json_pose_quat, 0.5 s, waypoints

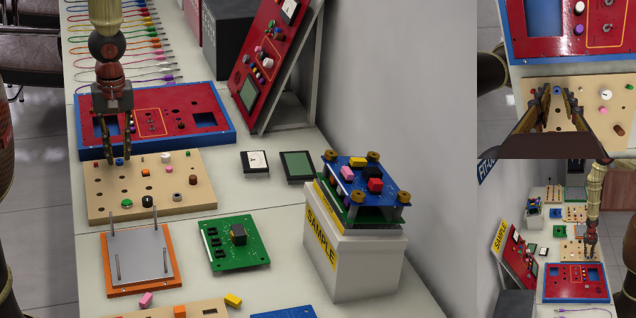R 422 99 874, 0 0 -100, 97 26 0, 26. Base. Camera 736 -1279 1744, -2 84 -54, 100 3 1
{"arm": {"position": [0.422, 0.099, 0.874], "rotation": [0.000, -0.609, -0.793, -0.001], "gripper": 0.026}, "base": [0.000, 0.000, 0.000]}

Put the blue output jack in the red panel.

{"arm": {"position": [0.423, 0.100, 0.860], "gripper": 0.000}}
